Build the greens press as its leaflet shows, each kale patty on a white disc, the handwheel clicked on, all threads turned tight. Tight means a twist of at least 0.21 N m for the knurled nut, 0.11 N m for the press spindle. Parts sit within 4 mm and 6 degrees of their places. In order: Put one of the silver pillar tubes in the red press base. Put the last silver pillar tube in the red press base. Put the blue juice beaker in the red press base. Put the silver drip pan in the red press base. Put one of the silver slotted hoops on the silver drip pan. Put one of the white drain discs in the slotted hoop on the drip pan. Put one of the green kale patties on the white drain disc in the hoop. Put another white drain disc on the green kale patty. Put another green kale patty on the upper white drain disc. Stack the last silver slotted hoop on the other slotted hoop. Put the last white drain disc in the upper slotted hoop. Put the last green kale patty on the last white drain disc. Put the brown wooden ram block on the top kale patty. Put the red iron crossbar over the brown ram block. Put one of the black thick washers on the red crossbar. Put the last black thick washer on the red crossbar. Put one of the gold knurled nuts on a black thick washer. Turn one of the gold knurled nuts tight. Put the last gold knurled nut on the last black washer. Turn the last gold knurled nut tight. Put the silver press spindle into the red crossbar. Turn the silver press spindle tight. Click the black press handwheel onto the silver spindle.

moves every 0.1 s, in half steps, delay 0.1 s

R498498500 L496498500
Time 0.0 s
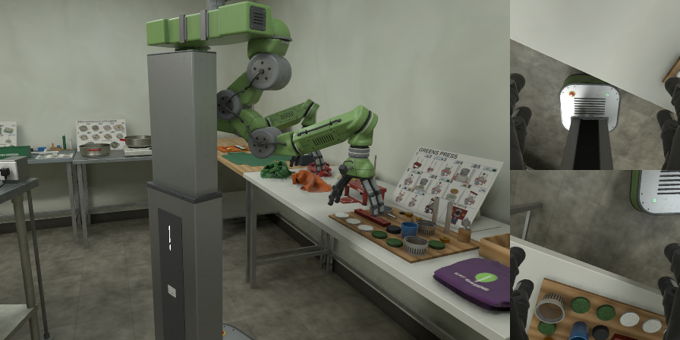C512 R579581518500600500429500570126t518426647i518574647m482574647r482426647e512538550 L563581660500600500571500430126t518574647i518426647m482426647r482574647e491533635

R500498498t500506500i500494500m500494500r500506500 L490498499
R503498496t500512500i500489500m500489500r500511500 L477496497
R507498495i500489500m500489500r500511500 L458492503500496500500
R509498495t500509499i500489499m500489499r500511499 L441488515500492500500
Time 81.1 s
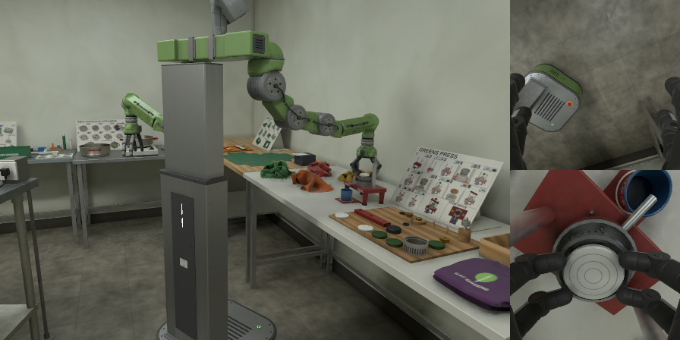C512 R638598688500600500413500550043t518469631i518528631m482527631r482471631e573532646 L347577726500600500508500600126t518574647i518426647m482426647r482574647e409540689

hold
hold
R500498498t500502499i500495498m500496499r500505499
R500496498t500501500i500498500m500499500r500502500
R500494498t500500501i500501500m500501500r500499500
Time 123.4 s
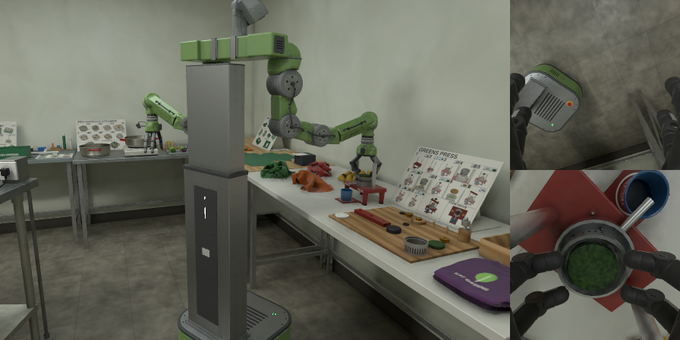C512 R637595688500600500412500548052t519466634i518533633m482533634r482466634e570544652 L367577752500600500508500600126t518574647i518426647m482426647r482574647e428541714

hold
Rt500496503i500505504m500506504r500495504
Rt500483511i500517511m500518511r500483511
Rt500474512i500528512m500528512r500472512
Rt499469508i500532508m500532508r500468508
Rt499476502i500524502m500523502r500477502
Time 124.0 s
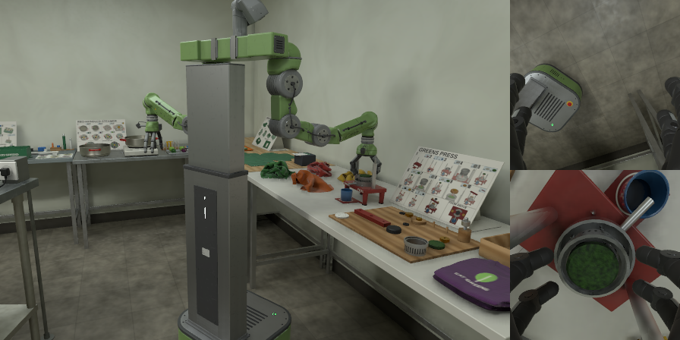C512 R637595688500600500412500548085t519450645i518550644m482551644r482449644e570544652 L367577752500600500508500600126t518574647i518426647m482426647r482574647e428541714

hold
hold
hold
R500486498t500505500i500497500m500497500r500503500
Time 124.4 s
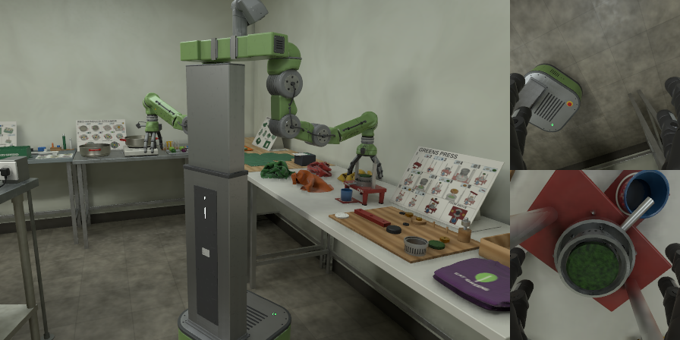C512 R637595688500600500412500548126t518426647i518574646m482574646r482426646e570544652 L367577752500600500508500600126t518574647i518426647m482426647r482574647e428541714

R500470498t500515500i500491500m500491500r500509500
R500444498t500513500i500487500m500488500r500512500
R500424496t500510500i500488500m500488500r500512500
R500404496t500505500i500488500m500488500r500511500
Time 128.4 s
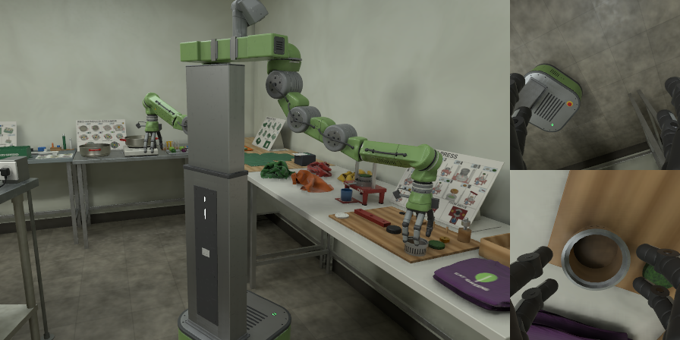C512 R635611532500600500569499572077t518453647i518546647m482546647r482453647e580538585 L367577751500600500508500600126t518574647i518426647m482426647r482574647e428541714

R500526502t500504500i500495500m500495500r500505500
R498516502i500495500m500495500r500505500
Rt500504500i500495500m500495500r500505500
Rt500504500i500495500m500495500r500505500
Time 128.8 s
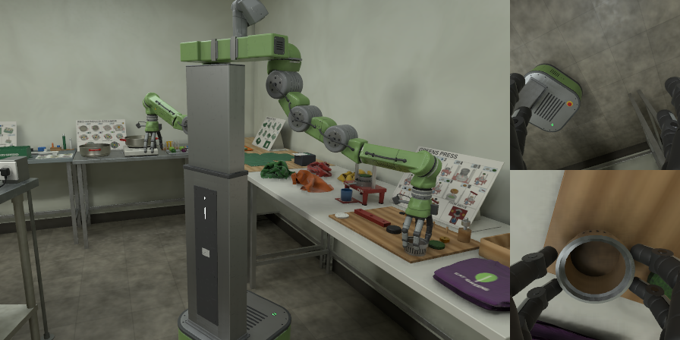C512 R635616532500600501569500572067t518457647i518541647m482541647r482459647e581539585 L367577751500600500508500600126t518574647i518426647m482426647r482574647e428541714

Rt500505500i500495500m500499500r500501500
R500498500t500501500i500498500m500498500r500502500
Rt500506499i500491499m500491499r500509499
Rt500511498i500484497m500483497r500517497
Rt500514497i500480496m500479496r500521496
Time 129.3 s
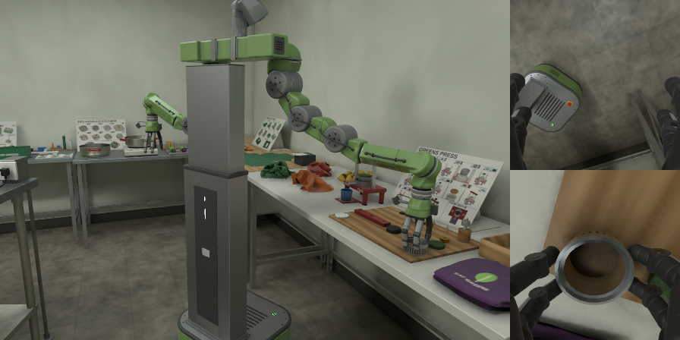C512 R635616532500600500569500572063t518460647i518539647m482539647r482461647e581539585 L367577751500600500508500600126t518574647i518426647m482426647r482574647e428541714

hold
Rr500519497
Rt500512498
R498498502
R498496504
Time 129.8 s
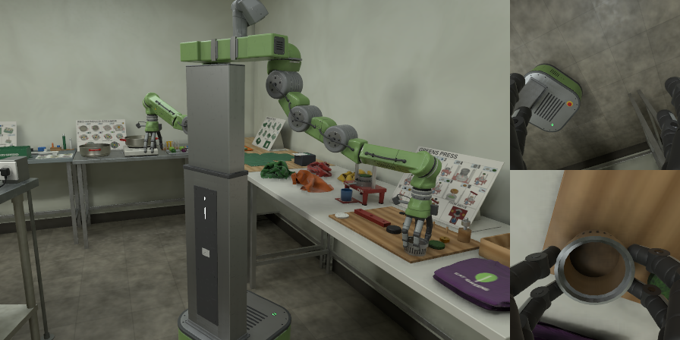C512 R635616532500600500569499572061t519461646i518538646m482538646r482463646e581539585 L367577751500600500508500600126t518574647i518426647m482426647r482574647e428541714

hold
R498498502
hold
hold
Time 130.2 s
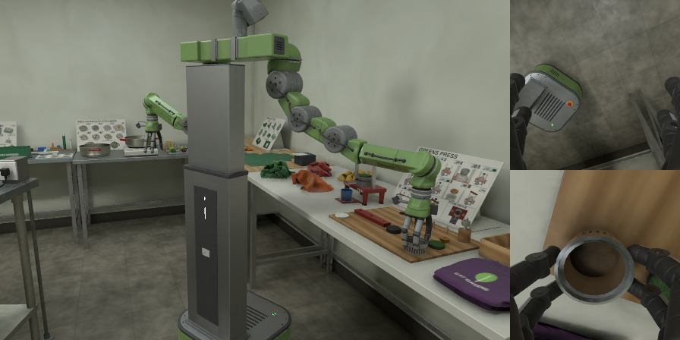C512 R635616532500600500569499572061t519461646i518538646m482537646r482463646e580539585 L367577751500600500508500600126t518574647i518426647m482426647r482574647e428541714

R500486502500498500500
R501470508500496500500
R503452524500490500500
R508442545500480500500
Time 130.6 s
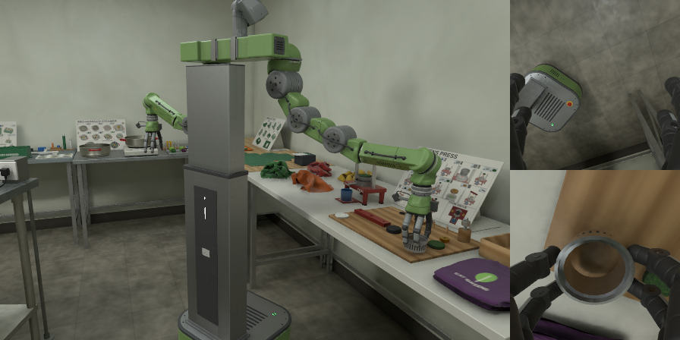C512 R635612533500600500568499574061t519461646i518538646m482537646r482463646e580540586 L367577751500600500508500600126t518574647i518426647m482426647r482574647e428541714

R513434575500466502500
R518430601500454502500
R520428614500446500500
R523428620500442500500
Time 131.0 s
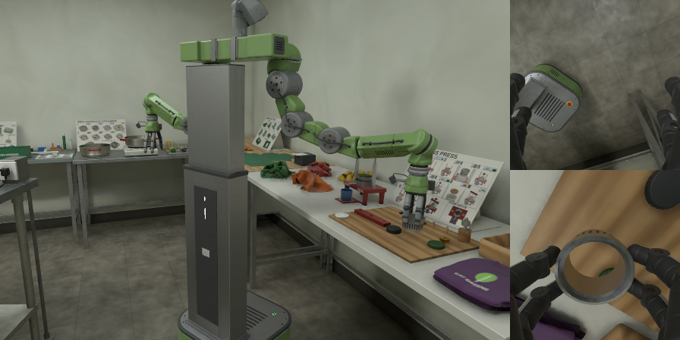C512 R638599549500600500547500589061t519461646i518538646m482537646r482463646e578542595 L367577751500600500508500600126t518574647i518426647m482426647r482574647e428541714

R523428620500440502500
R523426620502440502500
R522428618502440502500
R523428620502438502500
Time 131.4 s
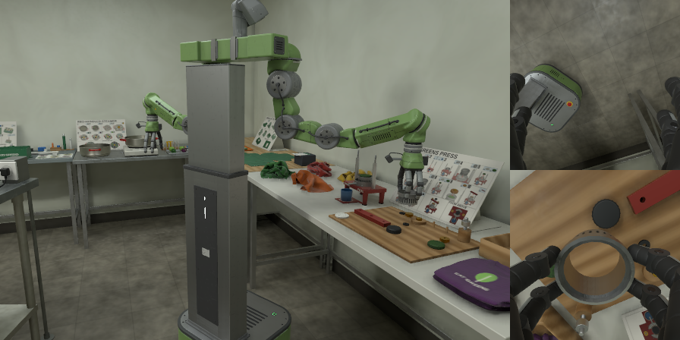C512 R642584574501600499507501600061t519461646i518538646m482537646r482463646e576540607 L367577752500600500508500600126t518574647i518426647m482426647r482574647e428541714

R523428620502436502500
R521426620502436502500
R520428616500438502500
R520432610500442502500
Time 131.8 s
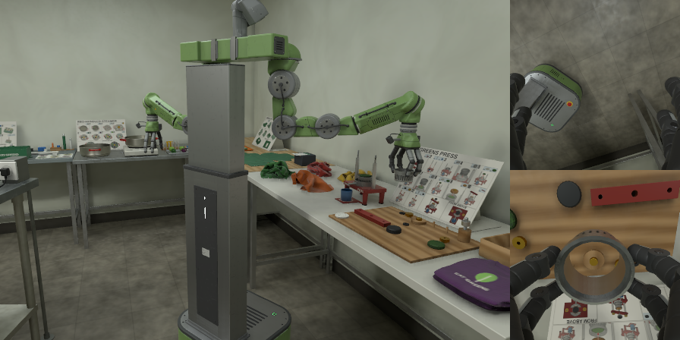C512 R647569598500600499463501593061t519461646i518538646m482537646r482463646e576531618 L367577752500600500508500600126t518574647i518426647m482426647r482574647e428541714

R518440597502448502500
R516448581502456500500e508448529 Le500502500
R511462559502466500500e507464521
R507472541502476500500
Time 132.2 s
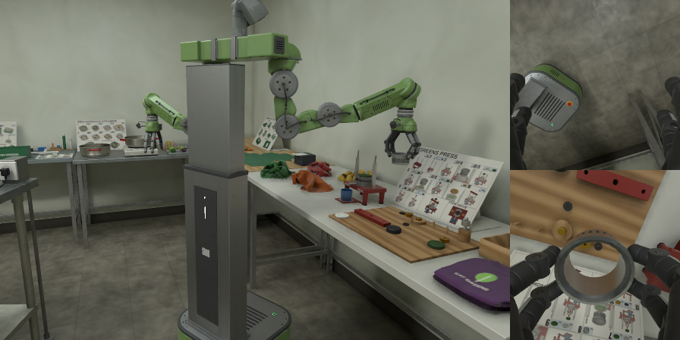C512 R650558617500600499433500575061t519461646i518538646m482537646r482463646e578520625 L367577752500600500508500600126t518574647i518426647m482426647r482574647e428541714

R503488522
hold
hold
hold
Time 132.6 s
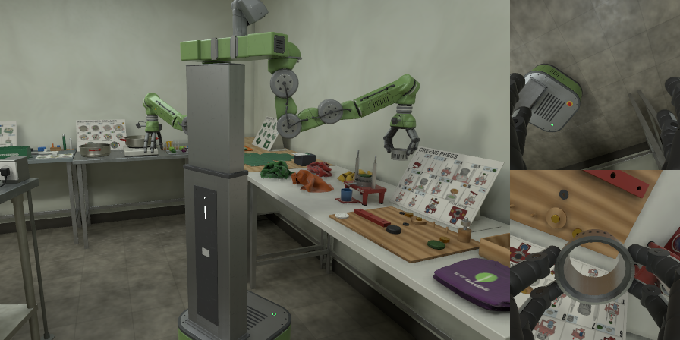C512 R651555621500600500428500569061t519461646i518538646m482537646r482463646e578517628 L367577752500600500508500600126t518574647i518426647m482426647r482574647e428541714

hold
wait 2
R500500496
hold
hold
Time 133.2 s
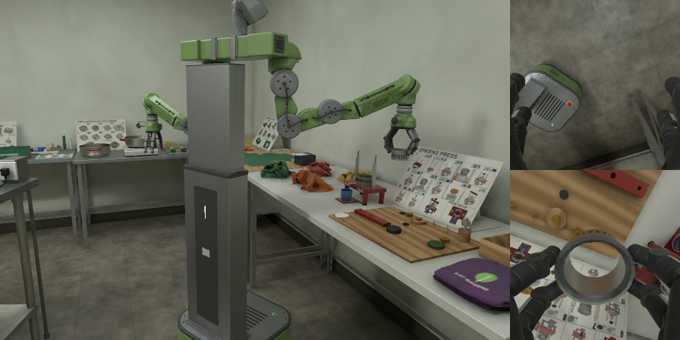C512 R651555621500600500428500569061t519461646i518538646m482537646r482463646e578517627 L367577752500600500508500600126t518574647i518426647m482426647r482574647e428541714

hold
R498498500i501481496m501481496r501518496 B499503504
Ri501481496m501481496r501518496 B496511516
Ri501481497m501481497r501518497 B492522534
Ri501481497m501481497r501518497 B489533551
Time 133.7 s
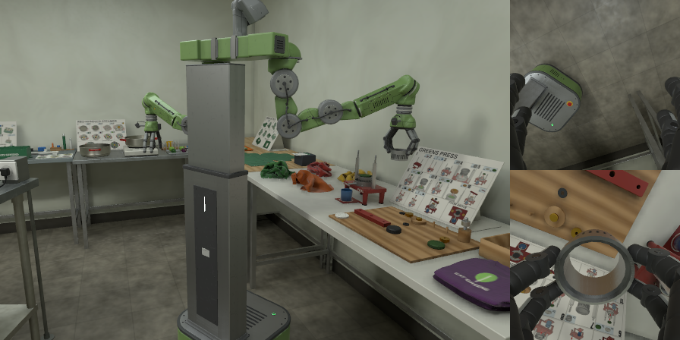C512 R651556624499600500427499568060t519461646i518538646m482537646r482463646e577517629 L364576750499600500507500600126t518574647i518426647m482426647r482574647e426541714

Ri501481497m501482497r501518497 B486540562
Ri501481497m501481497r501518497 B484544568
Ri501481497m501481497r501518497 B484543567
Ri501481497m501481497r501518497 B486539561
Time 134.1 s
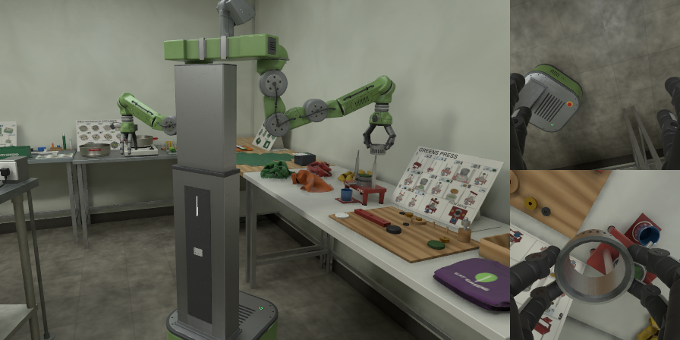C512 R636555658500600500417500555060t519461646i518538646m482537646r482463646e563517651 L333577735500600500490500600126t518574647i518426647m482426647r482574647e400541710

Ri501481496m501481496r501518496 B489531548
Ri501481496m501481496r501518496 B493520533
Ri501481496m501481496r501518496 B497508515
Ri501481497m502481497r501518497
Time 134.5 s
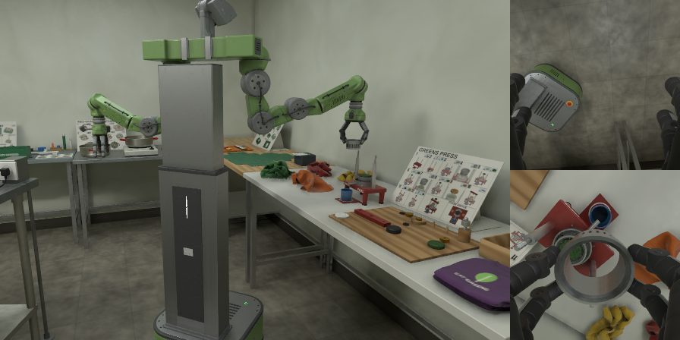C512 R619555685500600500410500543060t519461646i518538646m482537646r482463646e550518668 L308578718500600500476500597126t518574647i518426647m482426647r482574647e380541702

Ri502481497m502482497r502518497
Ri502481497m502482497r502518497
Ri502481496m502481496r502518497
Ri502481496m502481496r502518497
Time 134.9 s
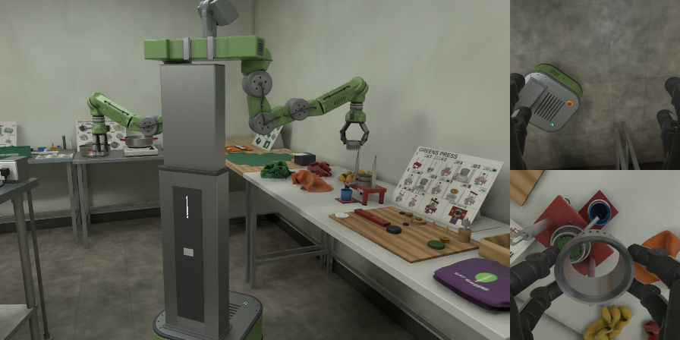C512 R621556686499600500409499542061t519461646i518538646m482537646r482463646e549518668 L309577716499600500475500597126t518574647i518426647m482426647r482574647e379541702

Ri502481496m502481496r502518497
Ri502481497m502482497r502518497
Ri502481497m502482497r502519497
Ri502481497m502482497r502519497
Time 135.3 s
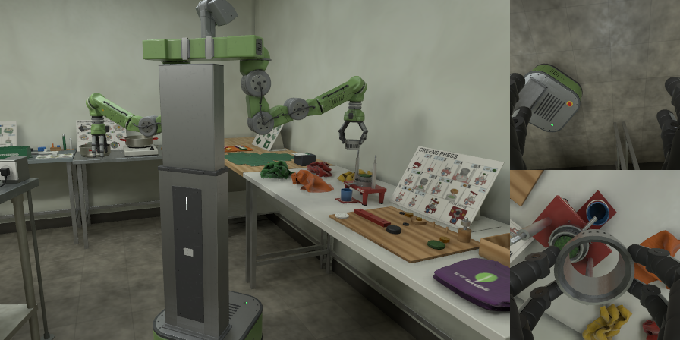C512 R619555686500600500409500542060t519461646i518538646m482537646r482462646e549517668 L308577717500600500475500597126t518574647i518426647m482426647r482574647e379541702

Ri502481497m502482497r502518497
R504504500i502481496m502482496r502518496
R510514501i502481496m502482496r502518496
R522532501i502481496m502482496r502519496
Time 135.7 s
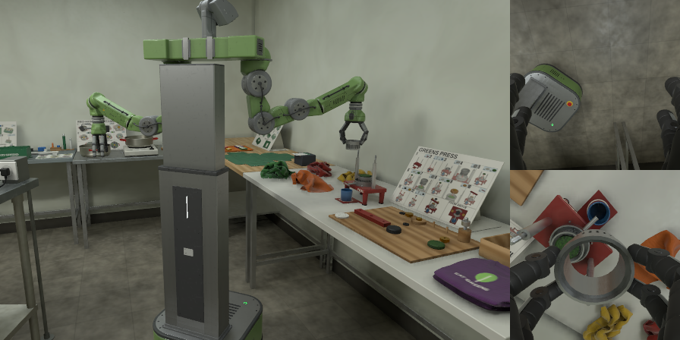C512 R620556686500600500409500542060t519461646i518538646m482537646r482462646e549518668 L309577717500600500475500597126t518574647i518426647m482426647r482574647e379541702

R537552504i502481497m502482497r502518497e527524505
R551570504i502481497m502482497r502518497e537528506 Le500498500
R561582507i502481497m502482497r502518497
R557582505i502481496m502482496r502518497
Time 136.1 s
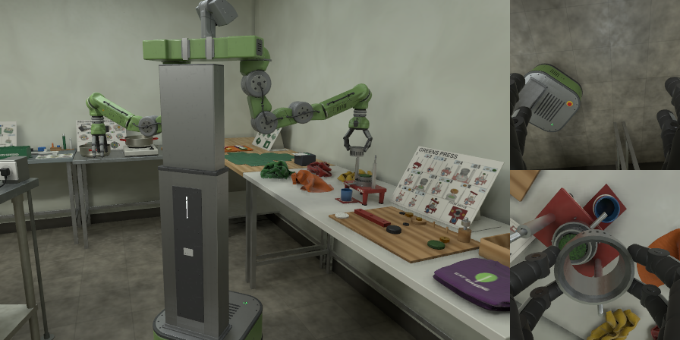C512 R627566687499600500409499542060t519461646i518538646m482537646r482463646e555522670 L308577717500600500475500597126t518574647i518426647m482426647r482574647e379541702

R545574505i502481496m502482496r502518497
R529558503i502481496m502482496r502518497
R516538500i502481497m502482497r502518497
R508520499i502481497m502482497r502519497
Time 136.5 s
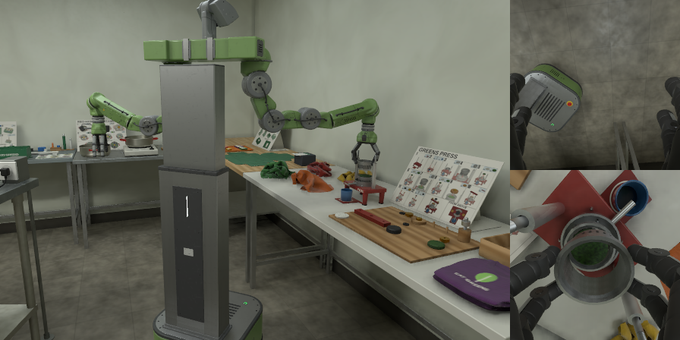C512 R637582688499600500409499542060t519461646i518537646m482537646r482462646e563528671 L309577717500600500475500597126t518574647i518426647m482426647r482574647e379541702

Ri502481497m502482497r502519497
Ri502481497m502482497r502519497
R498498498i502481497m502482497r502519497
Ri502481497m502482497r502518497
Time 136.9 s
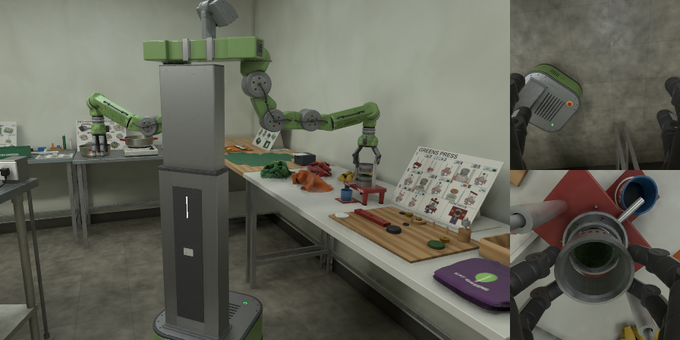C512 R638584688500600500409500542061t519461646i518538646m482537646r482462646e564530671 L308577717500600500475500597126t518574647i518426647m482426647r482574647e379541702

R498506498t499512498i502481496m502481496r502518496
R498520498i502481496m502481496r502518496
R498528498i502481497m502482497r502518497
R498526498i502481496m502482496r502518497
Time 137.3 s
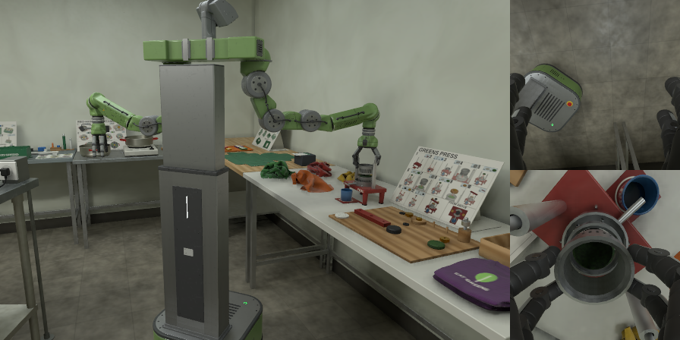C512 R638586688500600500409500542061t518461646i518538646m482537646r482462646e563531671 L308577717500600500475500597126t518574647i518426647m482426647r482574647e379541702

R498518500i502481496m502482496r502518497
Ri502481497m502481497r502518497
Ri502481497m502482497r502519497
Ri502481497m502482497r502519497
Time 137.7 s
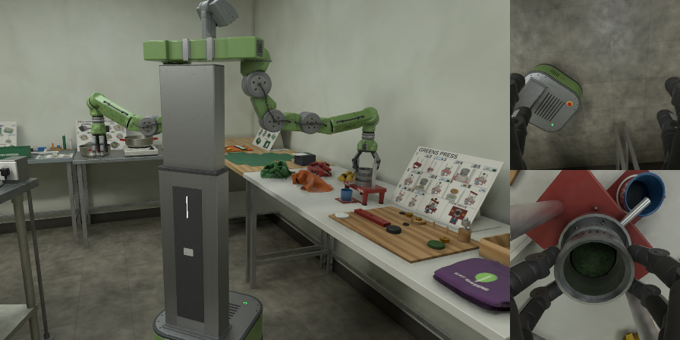C512 R638590689500600500409500542061t518461646i518537646m482537646r482462646e563533671 L308577717500600500475500597126t518574647i518426647m482426647r482574647e379541702

Ri502481497m502482497r502519497
Rt499510500i502484498m502484498r502516498
Rt499497503i502496502m502497502r502503502
Rt500482504i501514504m501514504r501486504
Rt500471501i500530502m500532501r500469501
R500502498t501471497i500534498m500531499r500471499
Rr500480497
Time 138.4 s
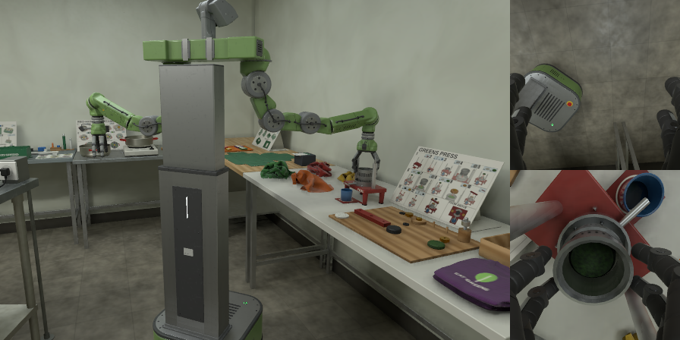C512 R638590689500600500409500542088t518445650i518549650m482549650r482450650e563533671 L308577717500600500475500597126t518574647i518426647m482426647r482574647e379541702

Rt500492498i500512497m500512497r500488497
Rt500499500
Rt500499500
R500494498t500510500i500495500m500495500r500505500
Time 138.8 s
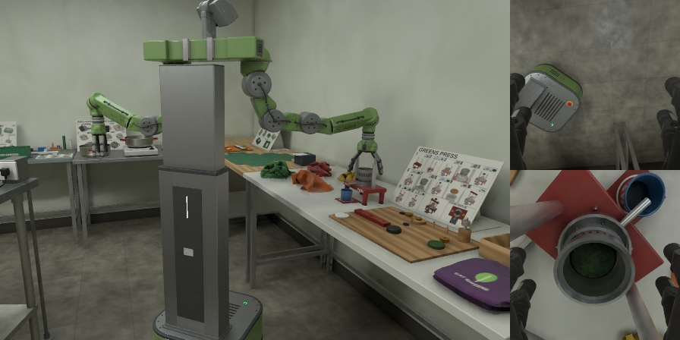C512 R638590689500600500409500542126t518427647i518574647m482572647r482428647e563533671 L308577717500600500475500597126t518574647i518426647m482426647r482574647e379541702

R500482498t500515500i500489500m500489500r500512500
R500466498t500512500i500489500m500488500r500512500
R498446496500502500500t500507499i500489499m500489499r500511499
R495426495t500504500i500489500m500489500r500511500
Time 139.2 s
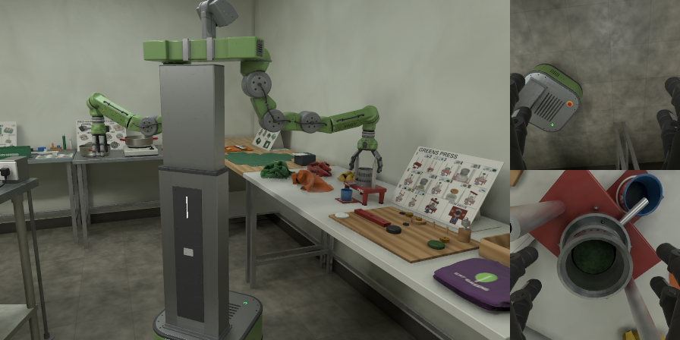C512 R638587688500600500409500542108t518440647i518564647m482564647r482437647e563531671 L308577717500600500475500597126t518574647i518426647m482426647r482574647e379541702

R493408489500504500500t500504500i500489500m500489500r500512500
R488406481500510500500t500504500i500488500m500488500r500512500
R480420468500518500500t500506499i500489499m500488498r500512497
R470446451500526502500t500507500i500489495m500488494r500512493
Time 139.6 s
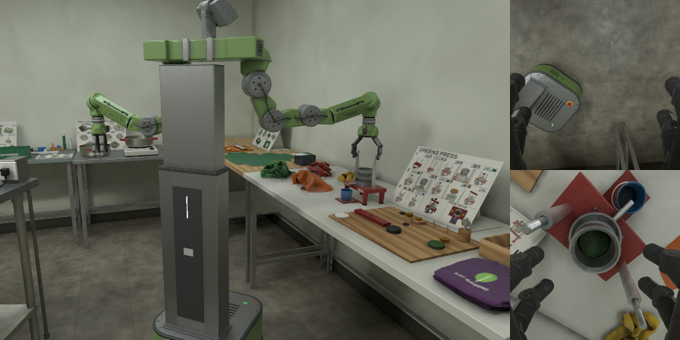C512 R637570686500600500411500546091t518445647i518552647m482551647r482450647e563524670 L308577717500600500475500597126t518574647i518426647m482426647r482574647e379541702

R457478431500538502500t500508500i500491494m500494497r500506496
R447510414500548502500t500508498i500494493m500495494r500504494
R442540404500554502500t500509494r500501497
R440562405498554502500t500505496i500499500m500499500r500501500
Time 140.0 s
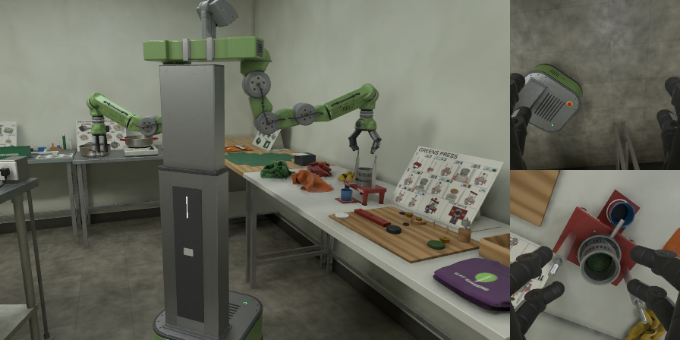C512 R629564674501600501425500566069t518454646i518539641m482540642r482461641e556524664 L308577717500600500475500597126t518574647i518426647m482426647r482574647e379541702

R442574406498556502500t500503502i500493498m500493497r500507498
R442578408498556502500t500502498i500500499m500500499r500500499
R444580408500556502500t500503499i500497499m500497499r500503499
R445578410500556502500t500508496i500493498m500493499r500507498
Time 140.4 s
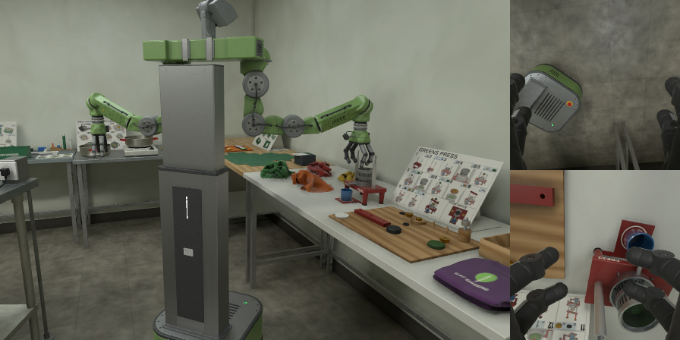C512 R618578654500600500456500590059t518460644i518535639m482534639r482465639e544537656 L308577716500600500475500597126t518574647i518426647m482426647r482574647e379541702

R445578410498558500500t500501496i500502500m500502500r500498500
R445576410498560500500t500499497
R445576412498560502500m500506500
R447574416500556502500e462536485 Le500498500
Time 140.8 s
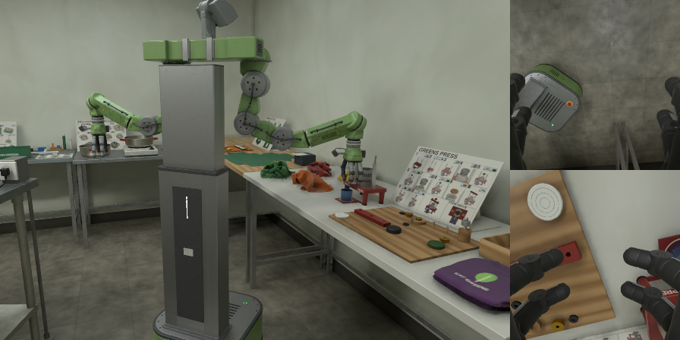C512 R606594635500600500497500600055t518464639i518535638m482535639r482465638e533550651 L308577716500600500475500597126t518574647i518426647m482426647r482574647e379541702

R452570423498552500500
R462564438498542500500
R477558460498528500500
R487552477498516500500
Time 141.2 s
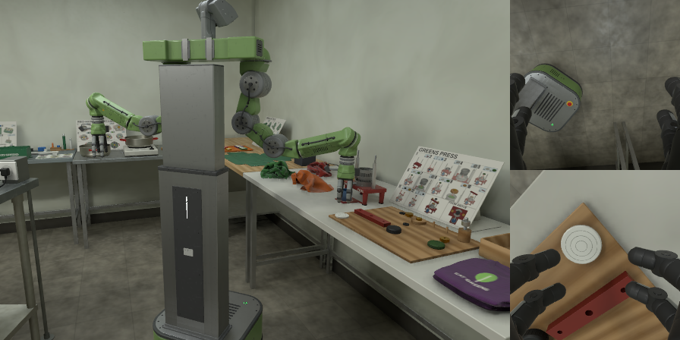C512 R597608620500600501533500594059t518462639i518537638m482538639r482463638e526557648 L308577716500600500475500597126t518574647i518426647m482426647r482574647e379541702

R493540491498508500500
R498524496
R500510500
hold
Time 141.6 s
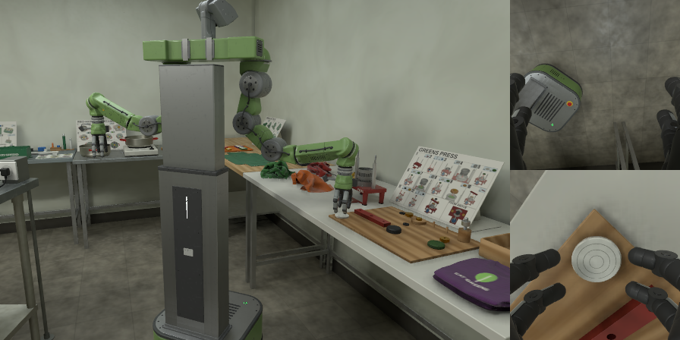C512 R595617617500600500541500591060t518462639i518537638m482538639r482463638e525560648 L308577716500600500475500597126t518574647i518426647m482426647r482574647e379541702

hold
hold
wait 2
R502500502
R502500504
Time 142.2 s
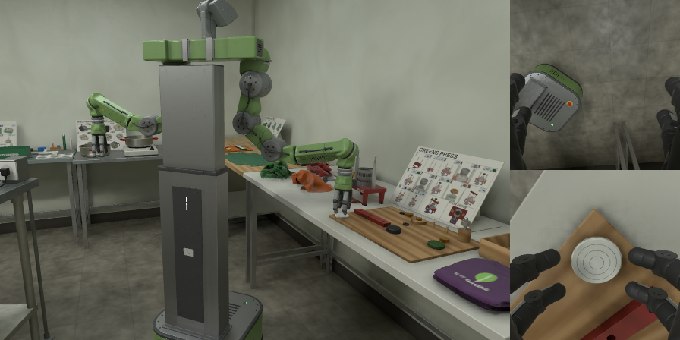C512 R595617617500600500540500592060t518462639i518537638m482538639r482463638e525560648 L308577716500600500475500597126t518574647i518426647m482426647r482574647e379541702

hold
hold
hold
R500522500t500504496i500496494m500496494r500504494
R500542500t500506492i500495493m500495493r500505493
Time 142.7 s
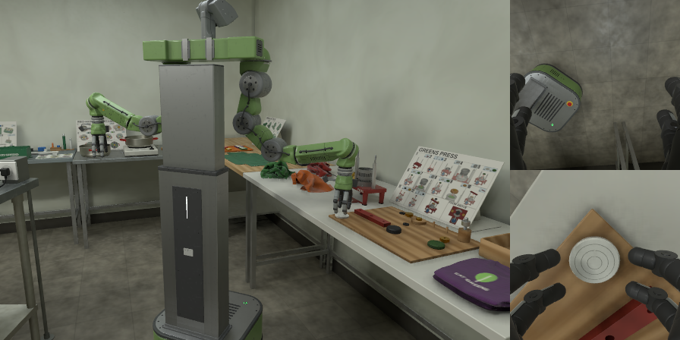C512 R595617617500600500540500592060t518462639i518537638m482538639r482463638e525560648 L308577716500600500475500597126t518574647i518426647m482426647r482574647e379541702

R500540500
R500522500t500502496i500496497m500496497r500504497
Ri500496498m500496498r500504498
Rt500500499i500496499m500496499r500504499
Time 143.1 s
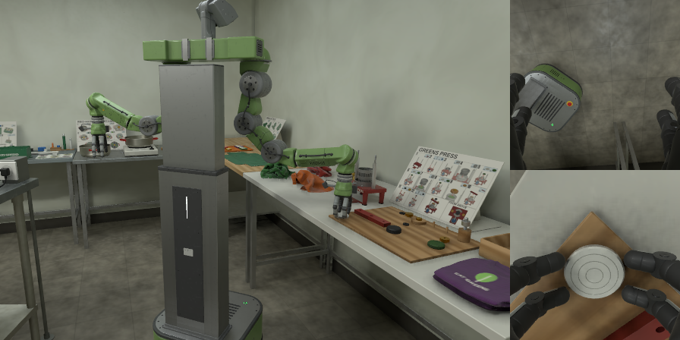C512 R595624617500600500540500592048t518468631i518532631m482532632r482468632e525562648 L308577716500600500475500597126t518574647i518426647m482426647r482574647e379541702

Rt500502499i500495499m500497499r500504499
R500500500t500503500i500495500m500495500r500505500
Rt500504500i500499500m500495500r500501500
Ri500501500m500500499
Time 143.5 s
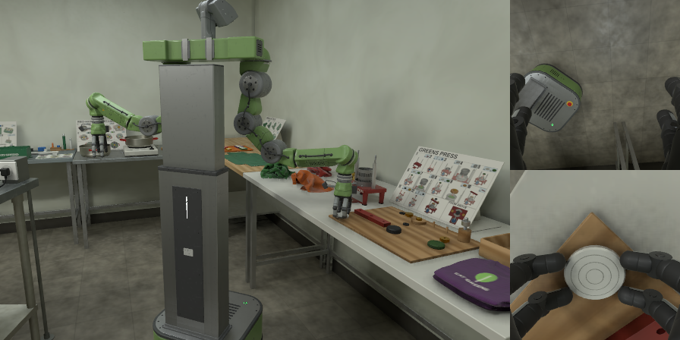C512 R595624617500600500540500592044t518469630i518529631m482528631r482471631e525562648 L308577716500600500475500597126t518574647i518426647m482426647r482574647e379541702

R500502500502500500500t500504499i500497499m500498499r500503499
Rt500506498i500493497m500494497r500506497
Rm500493498r500506498
R500498500
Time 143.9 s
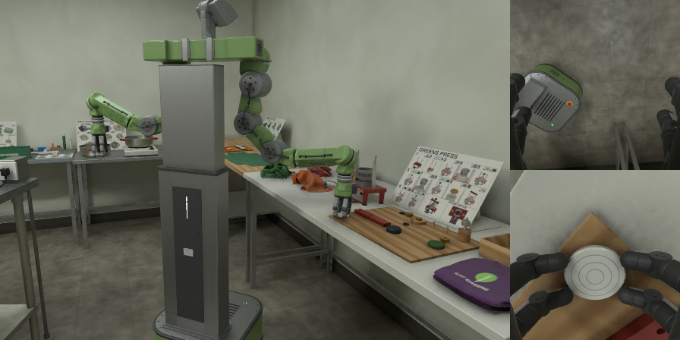C512 R595624617500600501540500592043t518470631i518529631m482529631r482471631e525562648 L308577716500600500475500597126t518574647i518426647m482426647r482574647e379541702

R500488502i500493498
R503476506
R510460515
R520446530
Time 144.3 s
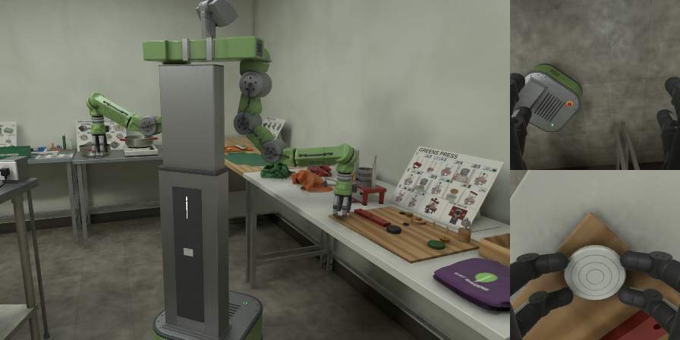C512 R595622618500600501540500592043t518470631i518529631m482529631r482471631e525562648 L308577716500600500475500597126t518574647i518426647m482426647r482574647e379541702

R535438554500498500500
R547438575
R557436590500498500500
R560434595
